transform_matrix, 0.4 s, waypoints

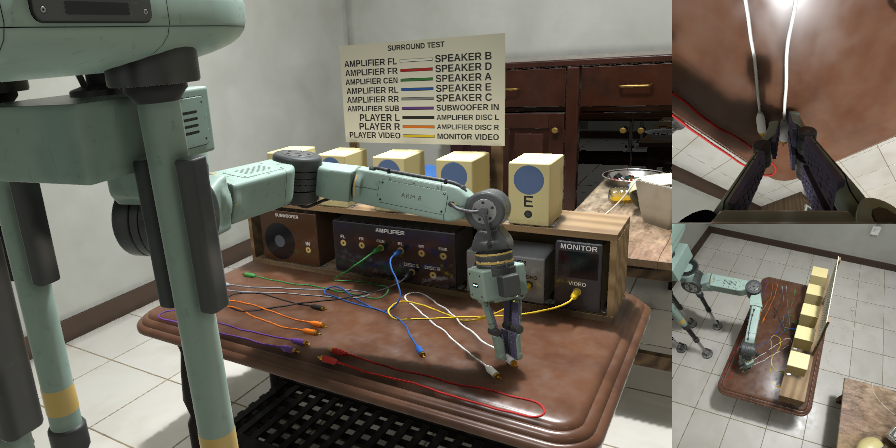R 586 -385 37, -16 -16 -98, 70 -71 0, 10. Base. Camera -380 -588 562, 85 45 -28, 45 -89 -8
matrix: 0.695 0.702 -0.156 0.586 0.685 -0.712 -0.156 -0.385 -0.221 0.002 -0.975 0.037; gripper: 0.010
base: 0.000 0.000 0.000

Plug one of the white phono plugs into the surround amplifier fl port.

matrix: 0.570 0.811 -0.132 0.612 0.791 -0.585 -0.180 -0.332 -0.223 -0.002 -0.975 0.101; gripper: 0.000
